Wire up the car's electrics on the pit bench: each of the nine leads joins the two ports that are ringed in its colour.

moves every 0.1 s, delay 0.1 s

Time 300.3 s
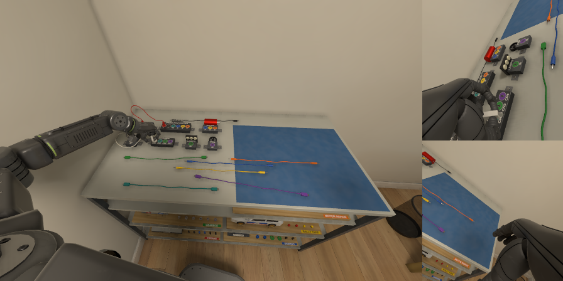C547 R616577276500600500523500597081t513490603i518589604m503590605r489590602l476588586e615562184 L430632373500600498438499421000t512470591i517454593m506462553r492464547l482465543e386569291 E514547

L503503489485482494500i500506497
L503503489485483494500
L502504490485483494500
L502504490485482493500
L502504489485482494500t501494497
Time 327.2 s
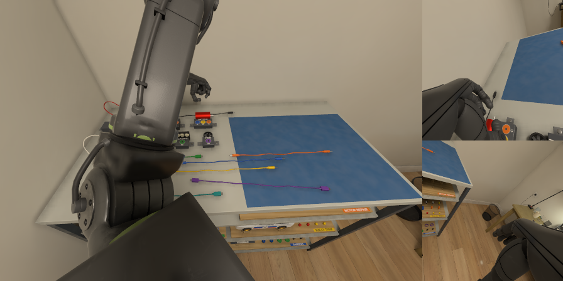C546 R618577192500600500579500562081t513490603i518589604m503590605r489590602l476588586e561563120 L488584389521596483429503430012t514477590i515444592m505463562r491466555l482467550e486501328 E552546

L482487516501502496500e473501508
L469481525502504494500e454503512
L452479531502505494500e438509515
L435481533502504494500e425517516
L420488531501503496500e418527515
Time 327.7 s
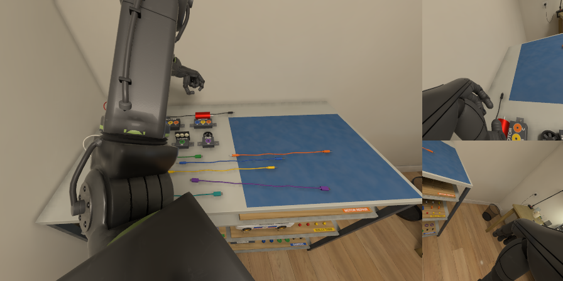C546 R618577191500600500579500562081t513490603i518589604m503590605r489590602l476588586e561563120 L477578398526595483426508433012t514477590i515444592m505463562r491466555l482467550e466503333 E552546

L410500526e416539512
L406514518499499500500e420550509
L408527510497497502500e430558506
L417536502495495504500e443560503
L430540496494495505500e457557501
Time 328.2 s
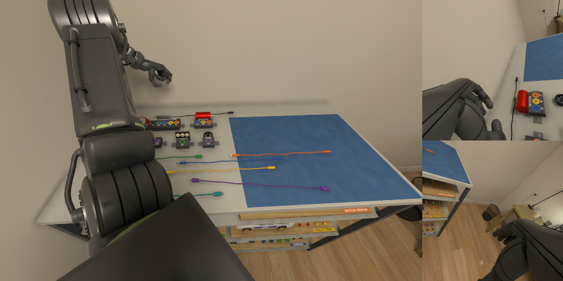C546 R619577192500600500579500562081t513490603i518589604m503590605r489590602l476588586e562563120 L437582407528594481427508433012t514477590i515444592m505463562r491466555l482467550e435524337 E552546

L446538493494495505500e470550500
L464530492495496504500e480536499
L480518494e490521499
hold
hold
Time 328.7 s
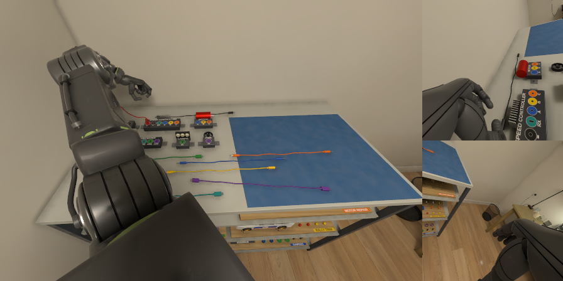C546 R619577192500600500579500562081t513490603i518589604m503590605r489590602l476588586e562562120 L421594404525594476430500429012t514477590i515444592m505463562r491466555l482467550e426538337 E552546

hold
hold
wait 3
L501500499
hold
hold
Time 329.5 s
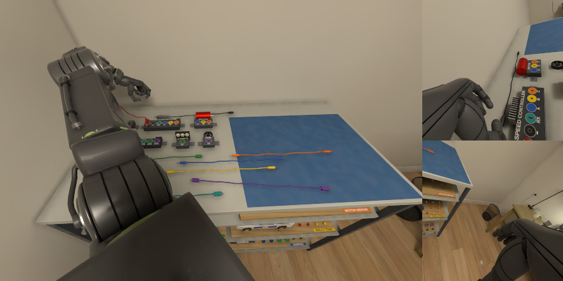C546 R619577192500600500579500562081t513490603i518589604m503590605r489590602l476588586e562562120 L422594404524594476430500429012t514477590i515444592m505463562r491466555l482467550e426538337 E552546

hold
L501511499t500502501i500498500
L501524499t499506500i499494499e502513505
L501537499e503522507
L501543499i499496500e503526506
L501543498e501528505
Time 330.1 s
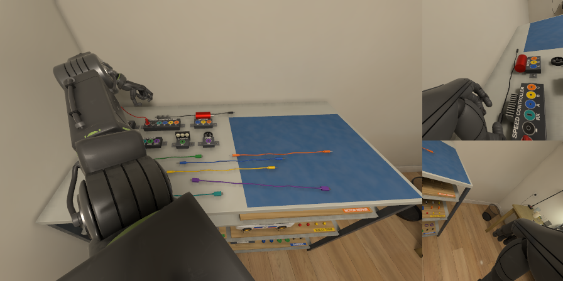C546 R619577192500600500579500562081t513490603i518589604m503590605r489590602l476588586e561563120 L422603404524594476430500429019t513483590i514439591m505463562r491466555l482467550e427544339 E552546

L500537498
L499524498
hold
hold
hold
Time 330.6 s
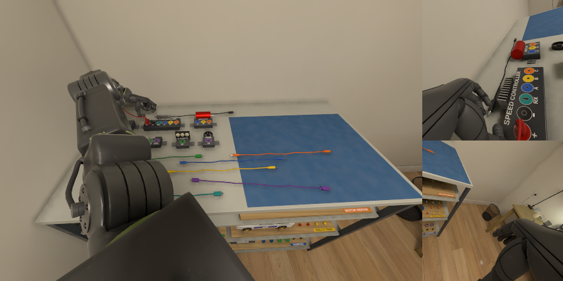C546 R619577192500600500579500562081t513490603i518589604m503590605r489590602l476588586e562562120 L422614404524594476430500429020t513483590i514438592m505463562r491466555l482467550e426551339 E552546

hold
R500499499e499497500 L500498499e501499500
R500494499e499492500 L500493499e501494500
R500486499e499485500 L500486499e500487500
R500478499e500478500 L500477499e500479500
R500471499e501473500 L500470499e501471501
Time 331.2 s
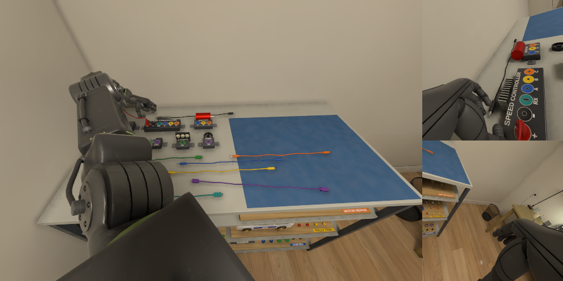C546 R619577192500600500579500562081t513490603i518589604m503590605r489590602l476588586e562562120 L422615404524594476430500429020t513483590i514438592m505463562r491466555l482467550e427551339 E552546

R500466499e503471501 L500464499e503465501
R500467499e502471501 L500466499e502467501
R500471499e501472500 L500470499e501470500
R500475499e500475500 L500474499e500475500
R500476499e500476500 L500475499e500476500
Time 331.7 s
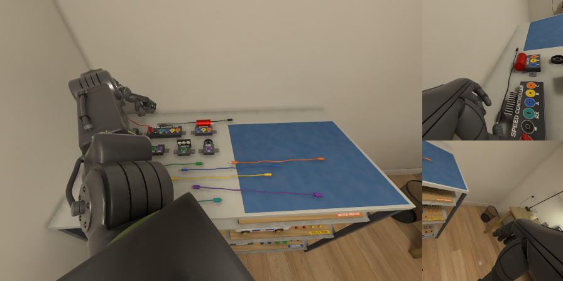C546 R619575192500600500579500562081t513490603i518589604m503590605r489590602l476588586e562561120 L422613404524594476430500429020t513483590i514438592m505463562r491466555l482467550e427548339 E552546

R500477499e500477500 L500476499e500477500
R500478499e499477500 L500477499e500478500
R500476499e499475500 L500475499e500476500
R500474499e499473500 L500473499e500474500
R500472499e499471500 L500471499e500472500
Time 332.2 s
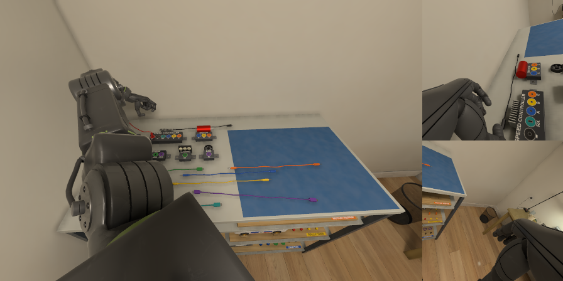C546 R619575192500600500579500562081t513490603i518589604m503590605r489590602l476588586e562561120 L422613404524594476430500429020t513483590i514438592m505463562r491466555l482467550e427549339 E552546

R500474498e498472499 L500474499e499474499
R500480498e497475499 L500479499e498480499
R500488498 L500487499e498488499
L500494499
hold
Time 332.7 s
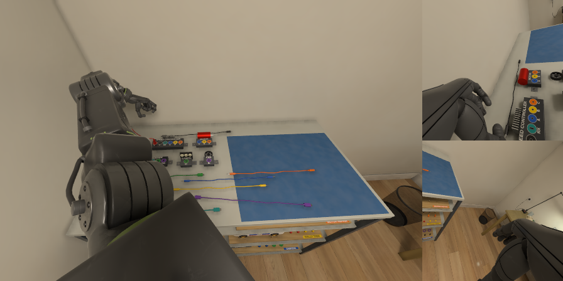C546 R619577191500600500579500562081t513490603i518589604m503590605r489590602l476588586e561563120 L422615404524594476430500429020t513483590i514438592m505463562r491466555l482467550e427551339 E552546

hold
hold
L500498498499500500500
L500498496497499502500
L500497494492497504500
L499496490486493507500e514483506
